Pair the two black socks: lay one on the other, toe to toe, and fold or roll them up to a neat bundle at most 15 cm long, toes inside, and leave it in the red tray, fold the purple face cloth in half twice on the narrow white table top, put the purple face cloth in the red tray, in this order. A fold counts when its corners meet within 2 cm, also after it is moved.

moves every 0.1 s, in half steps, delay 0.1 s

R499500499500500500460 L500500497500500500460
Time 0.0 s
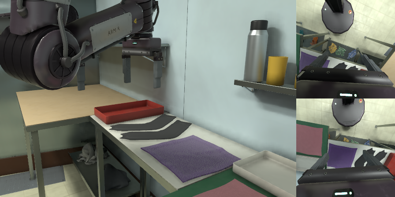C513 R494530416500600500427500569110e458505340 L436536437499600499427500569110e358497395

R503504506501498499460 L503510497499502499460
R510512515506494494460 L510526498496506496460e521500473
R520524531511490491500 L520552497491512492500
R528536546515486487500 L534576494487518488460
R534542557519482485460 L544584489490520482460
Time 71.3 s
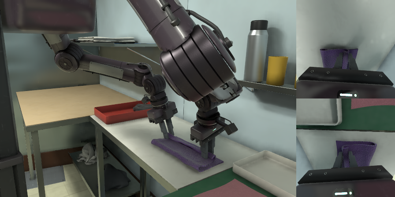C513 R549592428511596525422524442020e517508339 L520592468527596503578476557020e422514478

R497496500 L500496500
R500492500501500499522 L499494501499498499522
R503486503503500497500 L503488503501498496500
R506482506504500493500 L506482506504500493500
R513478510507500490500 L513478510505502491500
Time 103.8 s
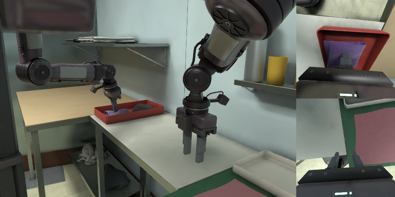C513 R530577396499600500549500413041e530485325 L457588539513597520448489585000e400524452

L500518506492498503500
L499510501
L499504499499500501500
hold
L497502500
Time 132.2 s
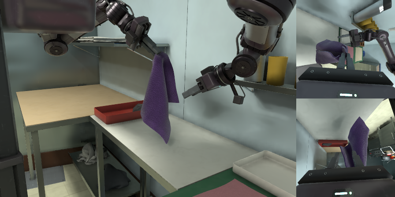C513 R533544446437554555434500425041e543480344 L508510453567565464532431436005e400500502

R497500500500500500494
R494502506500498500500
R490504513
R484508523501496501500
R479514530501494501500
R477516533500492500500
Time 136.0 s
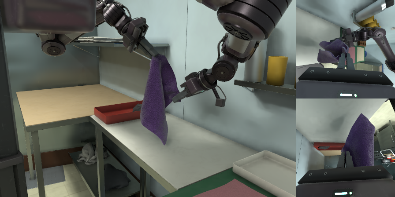C513 R523550454439560552435499424003e542485350 L505513453567566467533433433005e398500502

R502472443486512489500 L480522495508500500500
R499472443487512488500 L483522495508500500500
R496472444487512488500 L484524496508500500500
R492470445487512488500 L486524495508500500500
R489470445487512488500 L484524493507500498500
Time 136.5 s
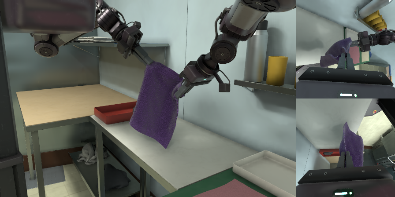C513 R524543438453573549426498433003e540475333 L501520451567569473533439428005e392501500

R488470447487512488500 L484524493510500498500
R485470447487512490500 L486526495510500498500
R480470448487512490500 L489526495508500500500
R479472452488510489500 L490524496508500500500
R481474459488508489500 L490520496507500498500
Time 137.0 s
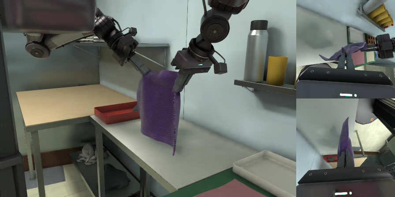C513 R520535423467584544418498442003e536462320 L498527449568570478532445423005e386503497

R484480471491508492500 L491514497504500498500
R488488483496504496500 L493508499503500500500
R494494492499502499500
hold
hold
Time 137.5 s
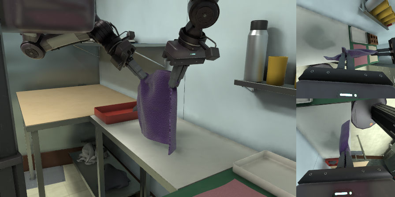C513 R517530416475588540415500447003e534455315 L496531449568571481532448421005e382503495

hold
L497500500
hold
hold
hold
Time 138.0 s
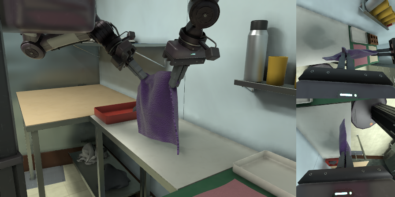C513 R517530416475588540415500447003e534455315 L496531449568571481532447421005e382503495

hold
hold
hold
hold
hold
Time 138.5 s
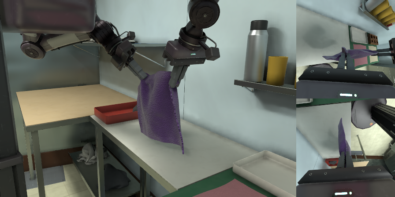C513 R517530416475588540415500447003e534455315 L496531449568571481532447421005e382503495

hold
hold
hold
hold
hold
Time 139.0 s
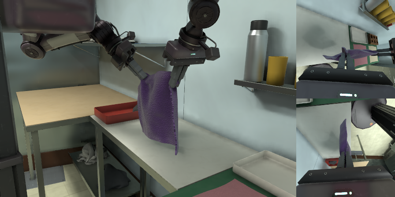C513 R517530416475588540415500447003e534455315 L496531449568571481532447421005e382503495

hold
hold
hold
hold
hold
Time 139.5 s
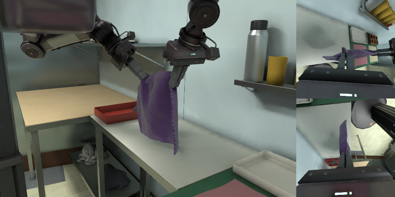C513 R517530416475588540415500447003e534455315 L496531449568571481532447421005e382503495

hold
hold
hold
hold
hold
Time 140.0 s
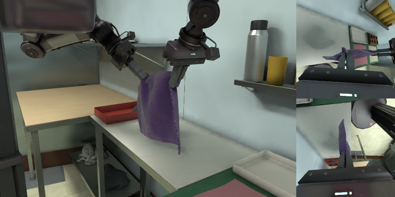C513 R517530416475588540415500447003e534455315 L496531449568571481532447421005e382503495

hold
hold
hold
hold
hold
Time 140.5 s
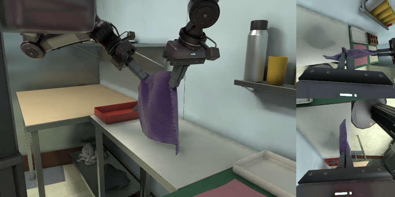C513 R517530416475588540415500447003e534455315 L496531449568571481532447421005e382503495

hold
hold
hold
hold
hold
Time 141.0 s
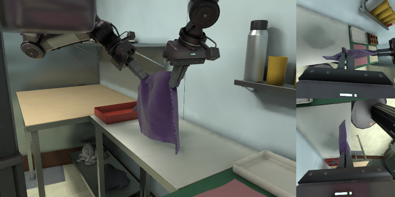C513 R517530416475588540415500447003e534455315 L496531449568571481532447421005e382503495

hold
hold
hold
hold
hold
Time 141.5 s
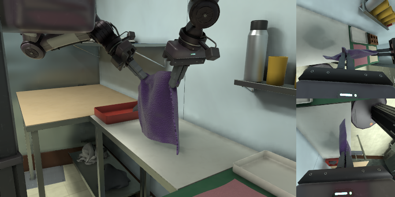C513 R517530416475588540415500447003e534455315 L496531449568571481532447421005e382503495

hold
hold
hold
hold
hold
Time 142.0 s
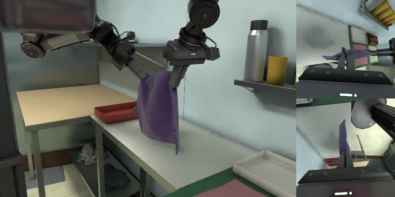C513 R517530416475588540415500447003e534455315 L496531449568571481532447421005e382503495

hold
hold
hold
hold
hold
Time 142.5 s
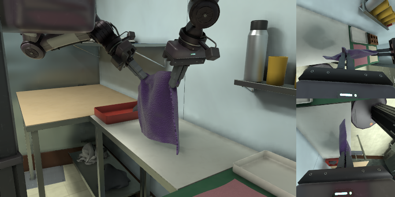C513 R517530416475588540415500447003e534455315 L496531449568571481532447421005e382503495

hold
hold
hold
hold
hold
R490510496497500497500 L490508496503500503500
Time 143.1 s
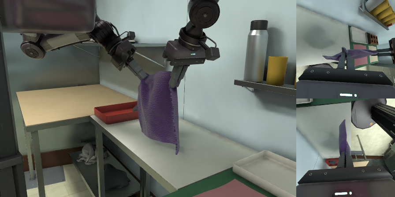C513 R517530416475588540415500447003e534455315 L496531449568571481532447421005e382503495

R483522492496500496500 L483522492504500504500
R480540489496502493500 L479542491506498506500
R481556491493502490500 L480558495506498508500
R499562501493500490500 L500560506507498510500
R523560514493500490500 L523558516507498510500
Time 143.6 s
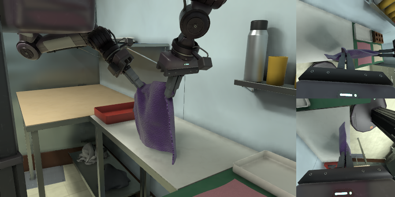C513 R514539414480591536415502447003e535459317 L493540447564575484535452420005e379504493

R540556522491502489500 L540554525507498510500
R546548524491502489500 L544548529509498511500
R547544526493502490500e515536545 L546544530509498511500
R546542527494502489500 L544544529507498510500
R546542527493502487500 L542544529507498510500
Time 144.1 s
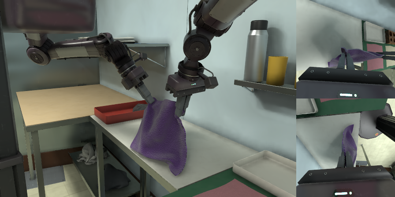C513 R524555420488595529415505448003e538472327 L504555454557582491541462417005e392509491

R544546526491502489500 L540546527509498508500
R543548525491502489500 L540550527509498508500
R543550525494500489500 L540550527509498511500
R543550525494500489500 L540550527509498511500
R543548525491502489500 L542550526507498510500
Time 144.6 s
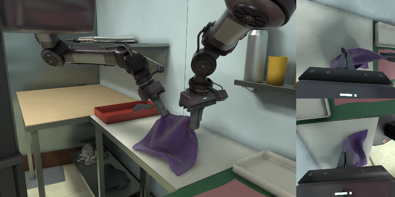C513 R537568427498597522415510448003e540482340 L516569462548588498546472416005e407511489

R542548523491502489500 L540548527507498510500
R543548525494502489500 L540548527507498510500e560496480
R543548525494502489500 L540548527507498510500
R543546525491502489500 L540546527509498508500
R542542526493500490500 L539542526509498508500
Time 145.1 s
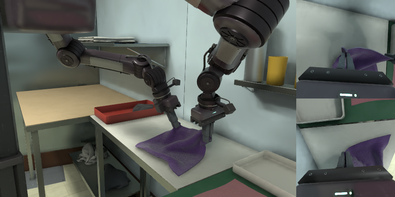C513 R550583434507599515416514448003e540489353 L528583470539592504550483415005e424510484

R537536522496500490500 L534538522506498508500
R526524516497502492500 L524526518506498506500
R514514508497500494500 L513516510504500504500
R504504504 L502506504
hold
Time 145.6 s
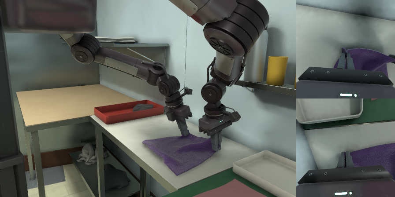C513 R560592439514599509417517448003e538492364 L537593475533594510551491415005e438506479

hold
L497498500
hold
R500498500 L500496500501500499500
R503496503501500499500 L503494503503500497500
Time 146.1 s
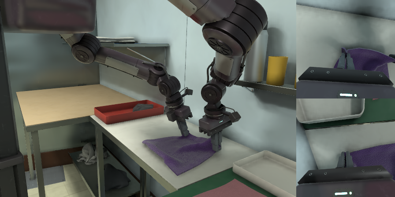C513 R560592440515598509417517447003e538492365 L537593475533594510551491415005e439506479

R506494508503500494500 L507492510504498493500
R513494512504500493500 L514490514505498489500
R517494517505500491500 L517492517508500486500
R520496517505500491500 L520496519508500486500
R519498515505500491500 L520502517507500487500
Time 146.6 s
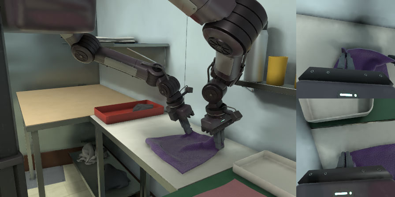C513 R564591443520597513418523448003e538492365 L542591479541590515551491415005e438505480

R517500514504500493500 L519504515508500489500
R512502511503500494500 L513504512507498490500
R506502508503500494500 L507502507504500493500
L502502504504500496500
hold
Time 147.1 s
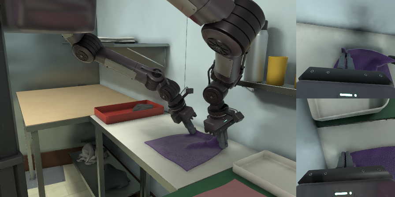C513 R568592446525596515419529449003e538492367 L546593482549585520551491414005e439505480

R500498500
hold
hold
hold
R497498500500500500537 L497502500500500500540
L496506502500500500540
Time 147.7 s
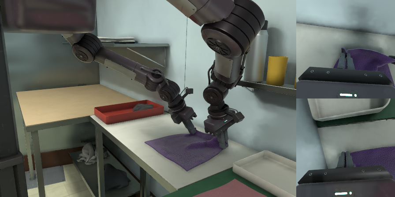C513 R568592446525596515419529449003e538492367 L546593482549585520551491414005e439505479

R497496500 L494506503500500500540
R497494500 L494502506500500500540
R507492498 L493496507
R517486497501500499500 L490490510
R523476497504500493500 L487480507
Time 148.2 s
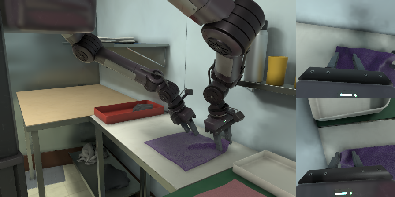C513 R569592446525596516419529449040e538492367 L546594483549585520551491414045e439505480

R521466498508500489500 L486470503
R510456496508500489500 L483460495
R496452493505500491500 L477456489497498500490
R477460486501500499500 L473460485492482503500
R460474478494500506500e507488487 L467466482485464505500e480522483
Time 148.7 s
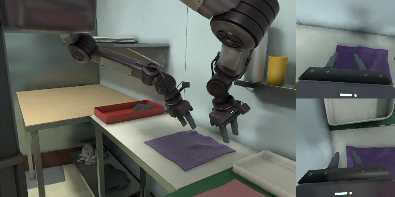C513 R573582445532592521422539451040e541488359 L542585483549585520551490415051e432505486

R448484470493500510500 L458470477480452506500e475532468
R441488466495500511500 L450478471479446508500
R434496462495500511500 L446486467478442506500
R436498463493500510500 L443494467478442506500
R436502463492500511500 L443500467476444508500
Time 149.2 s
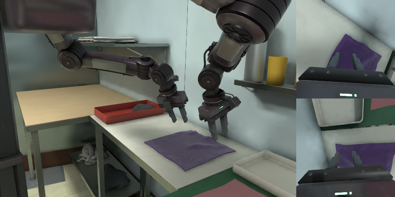C513 R559578436524596517419530449040e541486352 L530579476534591522584481449041e424514477

R437506465493500513500 L443504467476444508500
R436508463493500513500 L443508467476442508500
R436508463493500510500 L444510469476442508500
R437512465493500510500 L444512469478444506500
R440516465493500510500 L444516469478444506500
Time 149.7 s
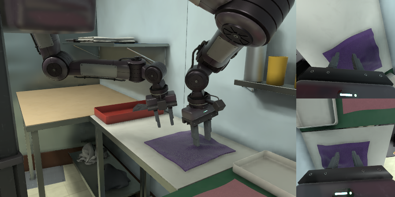C513 R542580426514599510417517448040e539488347 L515580466517598514598482506041e415521462

R444524469495500511500 L451522473479448508500
R454528476495500511500 L461528477482454507500
R473526485 L476526485487470505500
R489520495499500501500 L486522495493486502500
R494510497 L494512500497494500500
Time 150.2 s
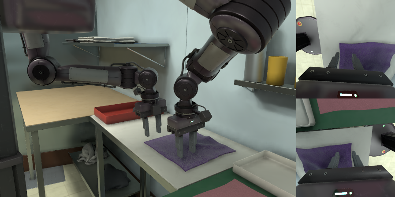C513 R529586418505600505415507447040e537490345 L503586459507600501586493551041e409524450

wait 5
R499498501
hold
R499498501
hold
hold
R496510502500498500500 L493510499500498500500
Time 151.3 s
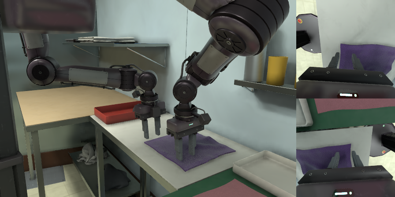C513 R529588418505600505415507447040e537491345 L503588459507600500585494553041e409524450

R493524504500496500500 L487522496500496500500
R493532504500496500500e499508516 L487532496500496500500
R494532503500496500488 L491534497500496500488
R499524501 L494526500
R497514500500500500479 L497514500501500499479
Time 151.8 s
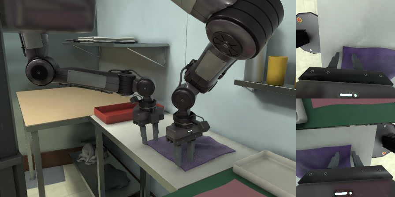C513 R528594419504600505417506445040e536493348 L501595459507600501583494556041e408524450

R502506504501500499500 L503506503501500496500
R506502506501500496490 L503504506501500496490
R507502504503500494492 L504504507503500497500
R509502505504500493491 L504506507504500496494
R507500504504500493491 L507504507504500493494
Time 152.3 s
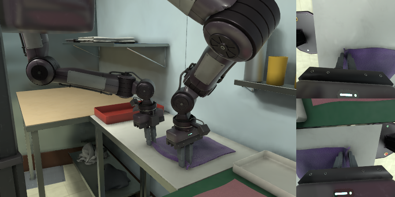C513 R529596420507600507417510445019e536493348 L502596459510599503583490555012e408524452

R504500504504500493490 L504504504504500493500
R506500506505500491490 L503504506505500491500
R503500503505500491495 L500504506505500491500
R501500501506500494495 L500504503503500494490
R500502500503500497494
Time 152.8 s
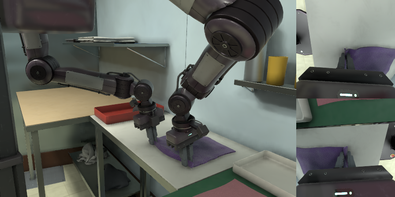C513 R531596422514598511418518445011e535493346 L504596461517598507582481555005e406524455

hold
R500500500
hold
hold
R499500499500500500490
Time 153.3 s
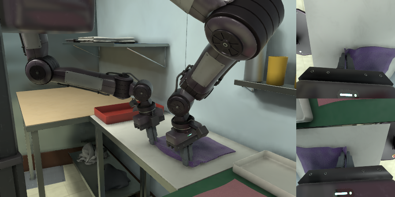C513 R531596422515598513419520445005e535492346 L504596461518598508581481555005e406524456

hold
hold
R486496492 L484498493
R473488482 L471490484
R457472473503498500500 L457474473500500497500e452502487
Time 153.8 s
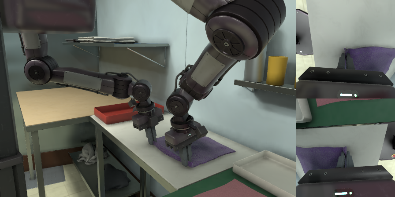C513 R530596420515598512419519445005e535492345 L503596460518598508581481555005e404524456

R447454469506498500500 L446456467498500496500e437498487
R451440470506498500500 L450440469497500494500
R466430478504498501500 L464428480
R490424496504496501500 L490424496497500497500
R514428511504496501500 L514428511497498497500
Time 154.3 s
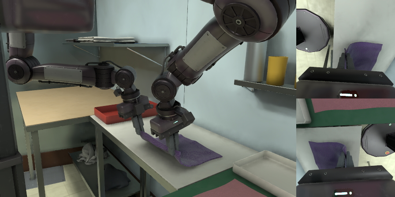C513 R519580413514597517420521445005e536485334 L491580453522597506581479555005e390523454

R537452530504498501500 L536454529498498496500
R550484543504498501500 L550484543498500496500
R550520546504498501500 L552518547498500496500
R545544543506498500500 L546544544498500496500
R535554536506498500500 L536556537498500493500
